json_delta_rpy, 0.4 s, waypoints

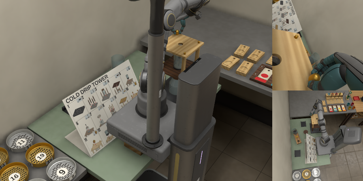R 192 -398 349, 0 1 -100, 87 49 0, 13, tips 13 26 104, 20 51 105, 5 53 105. Base. Camera -612 958 1237, 48 -61 -63, -79 -62 -1

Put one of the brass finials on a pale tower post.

{"arm": {"position": {"x": -0.2, "y": 0.1, "z": -4.4}, "grip": 0.00, "thumb": {"thumb_x": 1.0, "thumb_y": 8.9, "thumb_z": -2.0}, "index": {"index_x": -0.7, "index_y": -3.9, "index_z": -1.1}, "middle": {"middle_x": 0.0, "middle_y": -3.6, "middle_z": -1.6}}, "base": {"forward": -0.1, "left": 0.0, "turn_left": 0.0}}
